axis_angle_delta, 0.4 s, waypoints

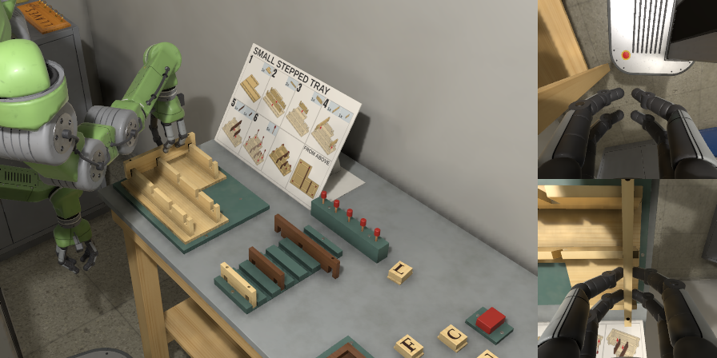R 430 259 894, -1 2 -100, -29 96 2, 6, tips 18 -10 146, 18 12 146, -18 11 147, -18 -11 146. L 134 195 630, 0 0 -100, -100 0 0, 9, tips 18 13 147, 18 -12 146, -18 -12 147, -18 13 146. Base. Camera 27 -1282 1980, 33 72 -61, 91 -41 0

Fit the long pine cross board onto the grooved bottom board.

right position: 0.0 0.0 -0.8; rotation: -0.91 0.40 -0.05 0.4; gripper: 0.0; thumb: 0.0 1.6 -0.8; index: 0.0 -2.3 -1.2; middle: 0.0 -2.4 -1.2; ring: 0.0 2.2 -1.1
left position: 0.0 -0.1 0.0; rotation: 0.43 -0.88 0.21 0.2; gripper: 1.0; thumb: 0.0 0.0 0.0; index: 0.0 0.0 0.0; middle: 0.0 0.0 0.0; ring: 0.0 0.0 0.1
